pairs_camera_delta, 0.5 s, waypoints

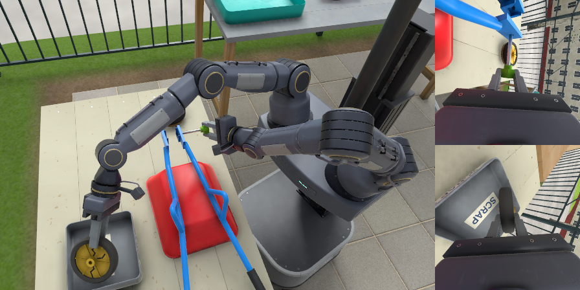R -304 241 847, -19 98 11, -10 9 -99, 27. L -35 -52 1090, -66 -22 72, -10 -92 -38, 26. Base. Camera 1652, 6 -63 -78

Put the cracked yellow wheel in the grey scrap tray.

R: position x=-1 y=+7 z=+8 rotation rx=+0.0 ry=+0.3 rz=-0.1 grip=+13 | L: position x=+0 y=+0 z=+0 rotation rx=-0.7 ry=-0.4 rz=-0.1 grip=-26 | base forward=+0 left=+0 turn_left=+0.0
